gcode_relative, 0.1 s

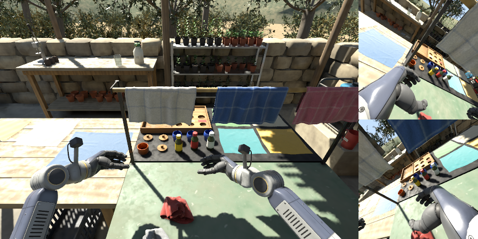R 600 -89 1010, 18 90 -39, 94 -28 -22, 50, tips 15 14 124, 21 79 125, 4 80 126, -13 80 121, -28 82 109. L 600 206 1036, 27 -86 -43, -89 -39 22, 50, tips 15 -14 124, 21 -79 125, 4 -80 125, -13 -80 122, -28 -82 109. Base. Head 0 32. Camera 123 0 1523, 85 0 -53, 0 -100 0

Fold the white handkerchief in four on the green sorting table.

T1 G91 G1 X3.4 Y2.3 Z0.6 A0.9 B-0.3 C-1.5 S50.3
T2 G91 G1 X3.0 Y0.0 Z0.8 A-0.5 B-0.1 C1.1 S49.9
